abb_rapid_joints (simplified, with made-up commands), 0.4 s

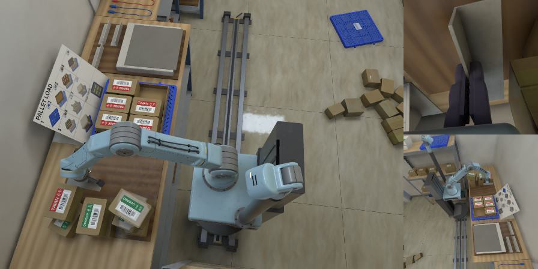R joints -5 50 8 86 -22 50 8, 647 96 117, 3 0 -100, 8 100 1, 2. Torso joints 592. Base. Camera 112 357 1391, 4 -39 -92, -99 -11 0
MoveAbsJ [-4.5,50.3,7.9,85.7,-22.3,50.0,7.7], v10, fine, tool0;
g_MoveTo 1.8;
Set_torso [591.8];
Set_base [0.0,0.0,0.0];

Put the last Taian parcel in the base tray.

MoveAbsJ [-7.8,51.3,7.6,83.2,-22.4,51.7,9.7], v100, fine, tool0;
g_MoveTo 0.0;
